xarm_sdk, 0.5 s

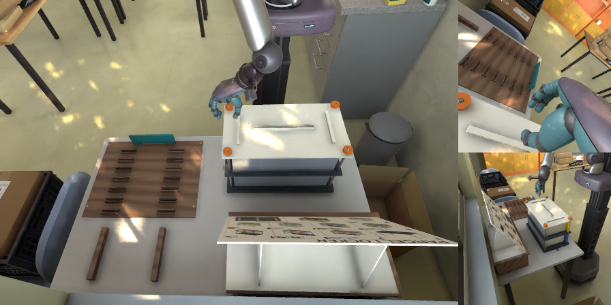R 416 -183 294, 0 0 -100, -15 -99 0, 36, tips 15 21 125, 23 72 126, 7 72 125, -10 40 66, -22 39 59. Base. Camera 999 -123 917, -57 -6 -82, -3 100 -6
arm.set_servo_cartesian([415.8, -182.7, 294.4, 179.8, -0.3, -8.9])
arm.set_gripper_position(319)
arm.move_thumb(14.5, 21.0, 124.5)
arm.move_index(23.4, 72.1, 125.6)
arm.move_middle(6.6, 72.1, 125.3)
arm.move_ring(-10.0, 40.2, 66.1)
arm.move_little(-21.7, 39.2, 59.2)
base.move(0.0, 0.0, 0.0)

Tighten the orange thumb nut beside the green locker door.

arm.set_servo_cartesian([337.1, -182.4, 270.2, 179.7, 0.1, 10.2])
arm.move_thumb(14.4, 21.2, 124.5)
arm.move_index(23.4, 72.0, 125.6)
arm.move_middle(6.8, 72.8, 125.1)
arm.move_ring(-10.0, 40.6, 66.1)
arm.move_little(-21.5, 39.2, 59.4)
base.move(-0.1, 0.0, 0.0)
